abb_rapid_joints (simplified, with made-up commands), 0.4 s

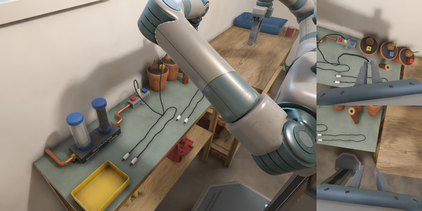R joints 126 79 -86 129 -57 115 -122, 347 -418 289, 0 0 -100, 0 -100 0, 40. L joints 119 0 -102 89 -81 75 -68, 610 -140 238, 35 -6 -93, 37 -91 20, 13. Torso joints 655. Base. Camera 123 639 691, 47 -60 -65, -79 -61 0
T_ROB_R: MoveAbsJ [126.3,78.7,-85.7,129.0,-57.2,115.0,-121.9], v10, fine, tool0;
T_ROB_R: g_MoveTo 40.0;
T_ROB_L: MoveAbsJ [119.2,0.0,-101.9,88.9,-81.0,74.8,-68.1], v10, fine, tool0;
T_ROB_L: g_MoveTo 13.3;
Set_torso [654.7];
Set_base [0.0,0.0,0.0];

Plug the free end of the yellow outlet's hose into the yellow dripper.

T_ROB_L: MoveAbsJ [119.8,-4.4,-106.8,83.5,-89.0,76.3,-83.4], v150, fine, tool0;
T_ROB_L: g_MoveTo 0.0;
Set_base [-0.1,0.0,0.0];
